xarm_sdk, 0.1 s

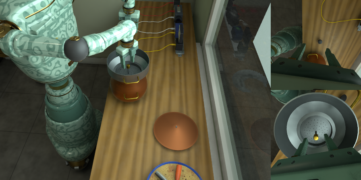R 442 86 222, 1 0 -100, 34 94 0, 55. L 345 331 243, 0 1 -100, 98 20 0, 68. Base. Camera 840 -753 1068, -26 61 -75, 92 39 0
right.set_servo_cartesian([441.7, 85.7, 221.7, -179.9, 0.5, 160.0])
right.set_gripper_position(428)
left.set_servo_cartesian([344.7, 331.0, 243.3, 179.9, -0.5, 101.3])
left.set_gripper_position(528)
base.move(0.0, 0.0, 0.0)

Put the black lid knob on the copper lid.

right.set_servo_cartesian([442.2, 85.9, 265.3, -179.9, 0.5, 160.1])
left.set_servo_cartesian([357.5, 327.7, 203.9, 179.9, -0.5, 101.8])
base.move(0.0, -0.1, 0.0)
